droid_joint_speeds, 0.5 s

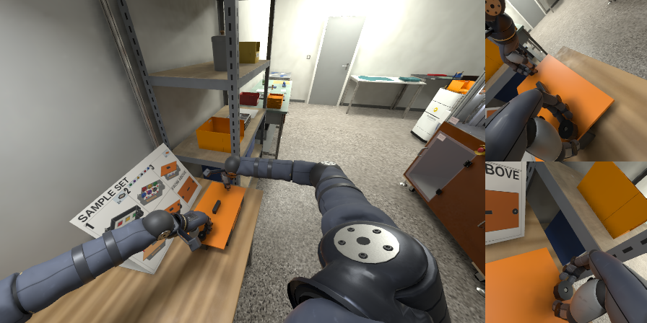R joints 56 57 -68 92 39 -65 64, 605 -373 72, -1 0 -100, 92 -39 0, 33, tips 16 23 124, 24 71 125, 6 71 125, -10 41 61, -22 41 55. L joints 75 9 -98 92 63 -46 20, 452 -150 73, -1 1 -100, -33 94 1, 34, tips 15 -22 125, 24 -71 125, 6 -71 125, -10 -41 60, -22 -40 54. Torso joints 760. Base. Head -41 36. Camera 117 -57 637, 61 -53 -59, -65 -76 0

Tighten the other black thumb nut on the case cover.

[0.13, 0.13, -0.15, -0.31, 1.26, 0.69, -2.09, 0.65, -0.003, -0.002, 0.000, -0.002, 0.000, 0.000, 0.000, 0.000, 0.000, 0.000, 0.000, 0.007, 0.001, -0.003, 0.009, -0.24, -0.19, 0.14, 0.15, -0.94, -0.96, 1.64, 0.64, 0.000, 0.000, 0.000, 0.000, 0.000, 0.000, 0.000, 0.000, 0.000, 0.000, -0.001, 0.008, -0.001, -0.001, 0.002, 0.001, 0.000, 0.000, 0.000, 0.00, 0.00]
